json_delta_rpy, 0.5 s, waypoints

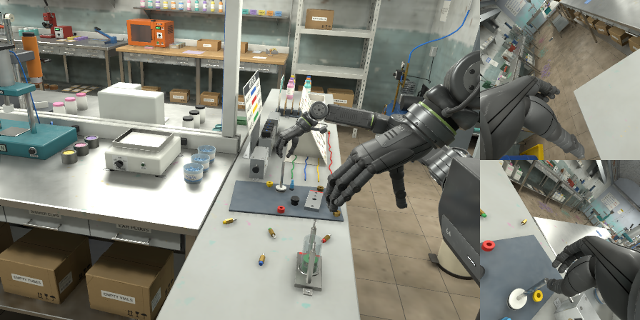R 506 -538 162, 16 6 -99, 92 34 17, 19, tips 13 24 105, 20 55 106, 5 55 106, -8 34 55, -18 33 51. L 486 299 455, 0 0 -100, -100 0 0, 81, tips 13 10 103, 18 -89 104, 3 -90 105, -11 -90 102, -24 -88 86. Base. Camera 665 771 719, 0 -91 -41, -100 -3 5

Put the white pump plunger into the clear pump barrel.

{"right": {"position": {"x": -1.0, "y": 0.0, "z": -81.1}, "thumb": {"thumb_x": 0.0, "thumb_y": 0.1, "thumb_z": 0.0}, "index": {"index_x": 0.0, "index_y": -0.1, "index_z": 0.0}, "middle": {"middle_x": 0.0, "middle_y": 0.2, "middle_z": 0.1}, "ring": {"ring_x": 0.0, "ring_y": 0.0, "ring_z": -0.2}, "little": {"little_x": 0.8, "little_y": 0.1, "little_z": -0.7}}, "left": {"position": {"x": 0.1, "y": 0.1, "z": -0.1}}, "base": {"forward": 0.1, "left": -0.1, "turn_left": 0.0}}
